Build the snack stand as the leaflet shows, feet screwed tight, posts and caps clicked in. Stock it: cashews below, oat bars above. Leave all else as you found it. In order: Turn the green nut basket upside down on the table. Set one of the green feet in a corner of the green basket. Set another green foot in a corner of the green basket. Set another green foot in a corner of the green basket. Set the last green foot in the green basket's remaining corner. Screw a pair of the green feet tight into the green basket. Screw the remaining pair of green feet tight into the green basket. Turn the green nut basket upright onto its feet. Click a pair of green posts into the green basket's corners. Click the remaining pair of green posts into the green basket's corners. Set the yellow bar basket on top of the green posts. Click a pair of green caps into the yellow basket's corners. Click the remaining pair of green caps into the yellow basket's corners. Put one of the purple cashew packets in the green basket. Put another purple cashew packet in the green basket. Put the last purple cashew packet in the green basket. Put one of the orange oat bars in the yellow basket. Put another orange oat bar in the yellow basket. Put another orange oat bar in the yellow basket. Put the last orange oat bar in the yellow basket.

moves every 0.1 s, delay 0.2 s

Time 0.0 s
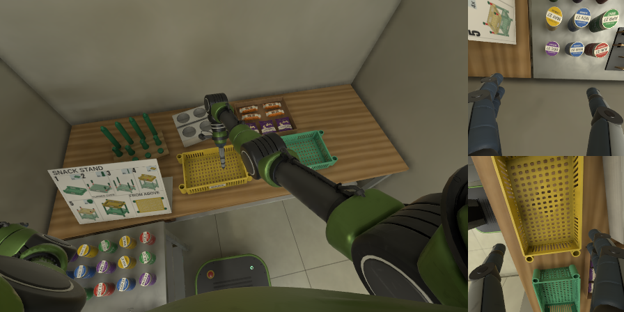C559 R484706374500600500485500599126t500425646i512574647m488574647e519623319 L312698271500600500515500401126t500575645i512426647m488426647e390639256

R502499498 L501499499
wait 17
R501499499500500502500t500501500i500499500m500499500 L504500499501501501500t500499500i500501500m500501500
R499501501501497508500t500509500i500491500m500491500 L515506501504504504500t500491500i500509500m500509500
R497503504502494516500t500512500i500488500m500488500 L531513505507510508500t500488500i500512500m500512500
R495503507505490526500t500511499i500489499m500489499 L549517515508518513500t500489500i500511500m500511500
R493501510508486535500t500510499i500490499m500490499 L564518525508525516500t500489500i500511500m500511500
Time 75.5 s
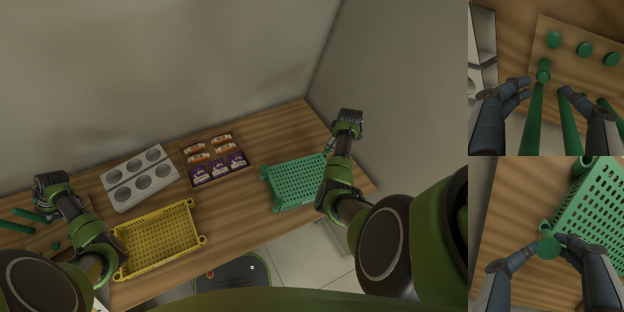C559 R612711387497600492441492420020t500482644i512520646m488519646e571646297 L332719310487599512433500426046t500532645i512469647m488469647e416652259

hold
L500499499
L499500499
hold
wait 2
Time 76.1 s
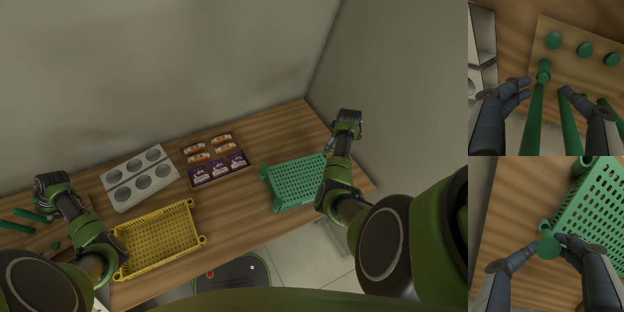C559 R612711387498600492441492420020t500482644i512520646m488519646e571646297 L332719310487599512433500426046t500532645i512469647m488469647e415652259

R502508498501500501500 L502504499
R503517497 L503509499
R503524496 L504517499
R502524497 L503522500t500496500i500504500m500504500
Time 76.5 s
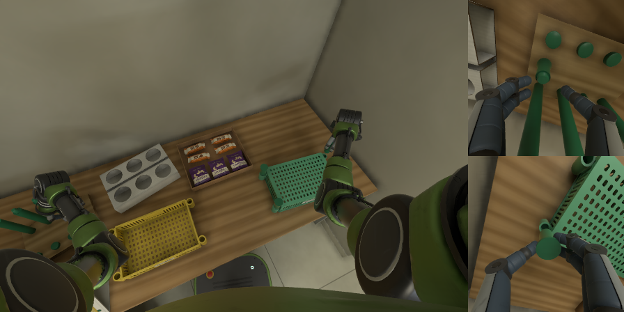C559 R612713386497600492441492420020t500482644i512520646m488519646e571646297 L332720310488599512433500426046t500532645i512469647m488469647e416652260

R501520498 L502523500t500495500i500505500m500505500
R500514499500502500500 L501519500t500495500i500505500m500505500
R500508499500513500500 L501512499t500495500i500505500m500505500
R501503498500527500500 Lt500495500i500505500m500505500
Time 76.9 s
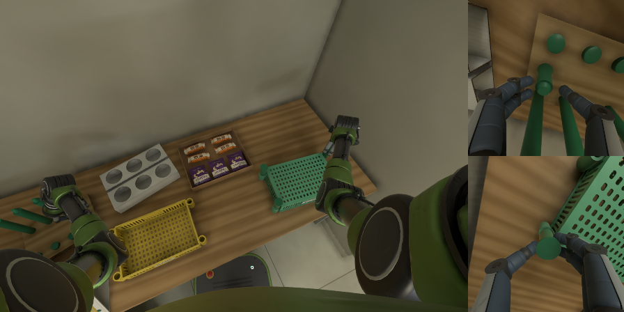C559 R613720386497600492441492420020t500483644i512520646m488519646e572646298 L333727310487599512433500426037t500528645i512473647m488474647e415652260

R501503498500542500500 L501502499t500495500i500505500m500505500
R501503498500552500500 Lt500495500i500505500m500505500
R501503497500558500500 Lt500495500i500505500m500505500
R501503497500561500500 Lt500495500i500505500m500505500
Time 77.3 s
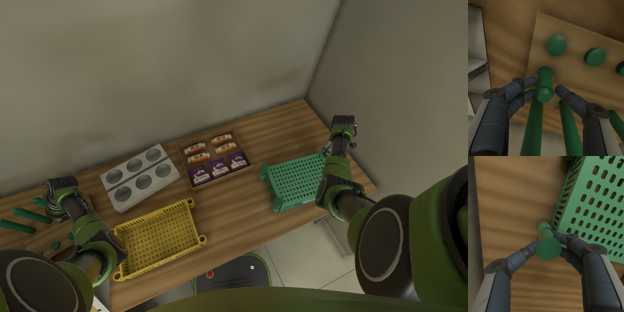C559 R613720386494600494416491447020t500483644i512520646m488519646e572643302 L333729310487598512433500426026t500522645i512479647m488479647e415651261

R501503497500562499500t500518493i500481492 Lt500501500i500501500m500505500
R501503497500559499500t500513495i500485495m500486495 Lt500501500m500505500
R501503497499544499500t500505499i500495499m500495499 Lt500498499i500502499m500501499
Rt500499500i500501500m500501500 Lt500488496i500508498m500505498
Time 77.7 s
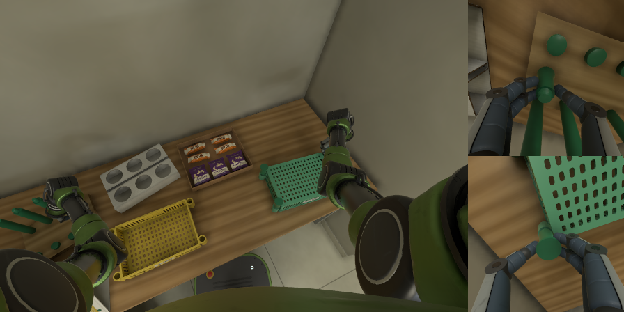C559 R613721386491600500401491509020t500483644i512519646m488519646e573637310 L333729310487598512433500426022t500521646i512481647m488484647e415651261

R501502498t500498500i500502500m500502500 Lt500481493i500513496m500510496
Rt500497500i500504500m500504500 Lt500482493i500514495m500512495
Rt500496500i500504500m500505500 Lt500484494i500515495
Rt500487501i500513501m500512501 Lt500485494
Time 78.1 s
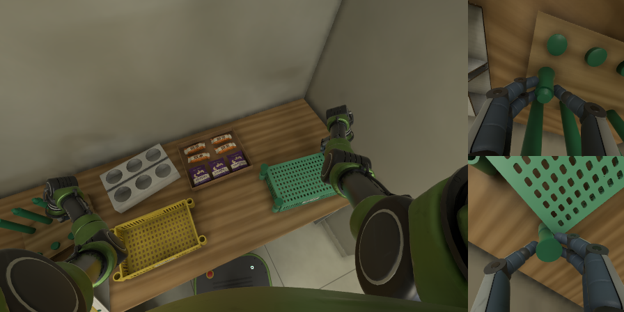C559 R613722385492600501405492531024t500480644i512522646m488521646e574633314 L333729310487599512433500426018t500517645i512481647m488484646e415651260

Rt500486501i500511500m500511500
Rm500509500
hold
hold
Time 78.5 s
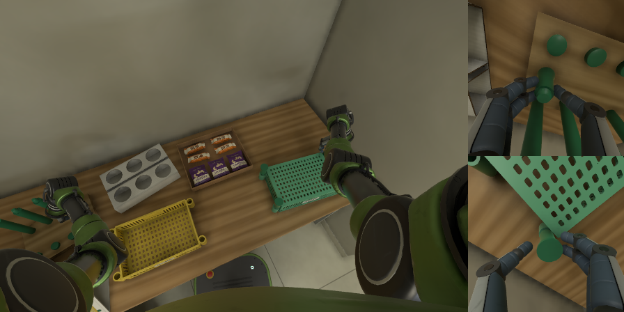C559 R613721385492600501405492531049t500467645i512533646m488532646e575633314 L333729310487599512433500426018t500517645i512481647m488485646e415652261

Rt500499500
Rt500499500 L500498499
L500491499
L501481499
L505471498501501499500
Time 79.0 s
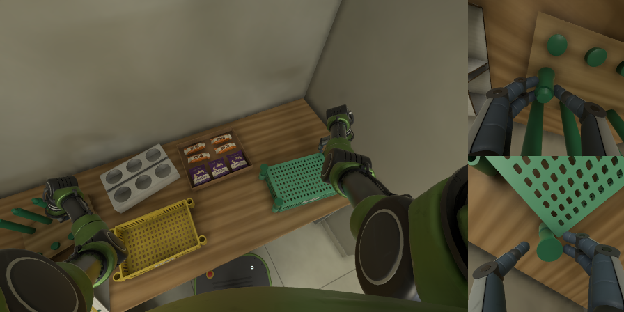C559 R613721385492600501405492531052t500465645i512534646m488534646e575633314 L333728310487599512433500426018t500517645i512481647m488485646e415652260

R500497499 L513465495502501497500
R500489499 L529468490504503492500
R498479498 L546476485507505487500t500484494i500516494
R491468494501499503500 L560483484509507484500t500482493i500518493m500514495
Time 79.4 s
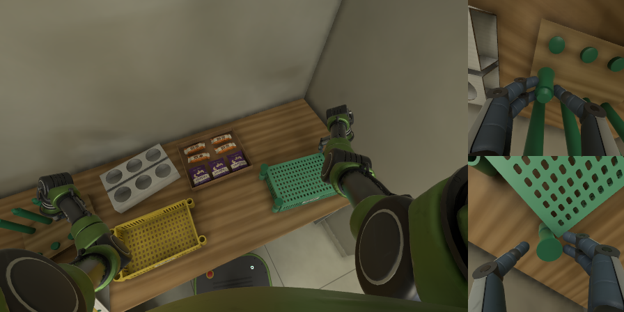C559 R613721385492600501405492531053t500465645i512534646m488534646e575633313 L337719309490599514432504427018t500517645i512481647m488485646e419654257

R480463488502497508500 L567487485510507482500t500480491i500520492m500516494
R462465479503494515500 L569489488509507481500t500479490m500517493
R445472470504491521500 L570490491509506480500m500516493
R432480463503490526500 L571491495509505480500t500479491i500521492
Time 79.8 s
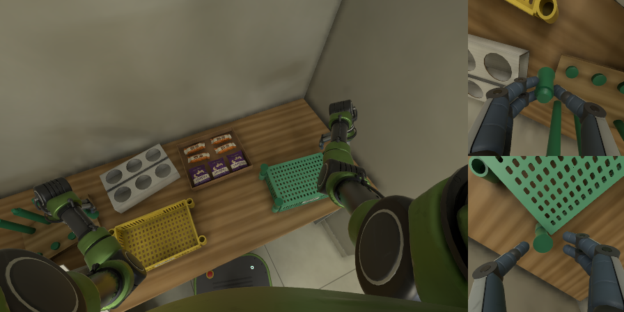C559 R608710383485599502405485528053t500465645i512534646m488534646e571641306 L357714305509597524429523433017t500517644i512481647m488485646e430658247

R427487460503490529500 L571491499509505479500
R426493458501491531500 L571491503508504479500
R426499456500492533500 L571491505508503478500
R426503455498494536500 L571491507507502477500
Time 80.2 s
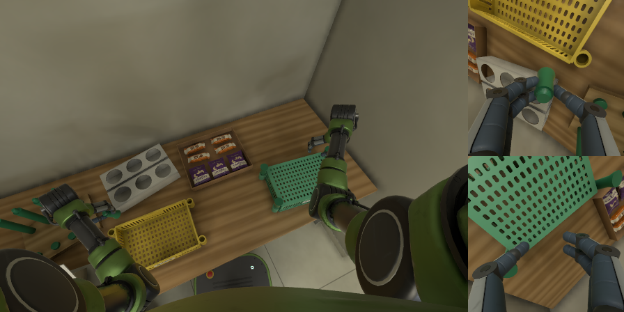C559 R586705371457590503411458518053t500465645i512534646m488534646e566650291 L380711305531590532433544440017t500517644i512481647m488485646e439659240

R427506455497496538500 L571490508507501476500
R427506455495498540500 L571490508508501475500
R426505456493499541500 L571491507508501474500
R425503457492500539500 L570492507508501473500
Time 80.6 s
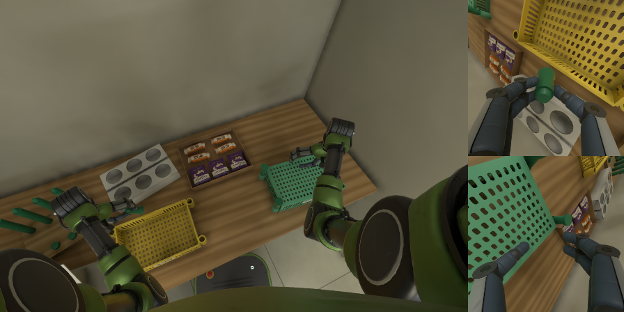C559 R561706357426567497433427515053t500465645i512534646m488534646e562655280 L404707308553576538446564446017t500517644i512481647m488485646e444660235

R424500458491499536500 L571494506508502472500
R423499460491499530500 L571498505508503472500
R422500461492497526500 L571501505508504472500
R421502462493497521500 L571504506507504472500
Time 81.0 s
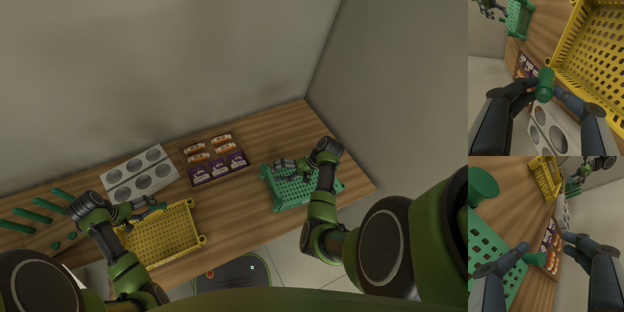C559 R537706344406533491466409522053t500465645i512534646m488534646e558658271 L427705310573554542466582454017t500517644i512481647m488485646e448659230

R421504462494496518500 L571507507507505473500
R421506462494495514500 L572510508507505473500
R422508463494495512500 L570513509507506475500
R431509466495495509500 L561513509506505479500
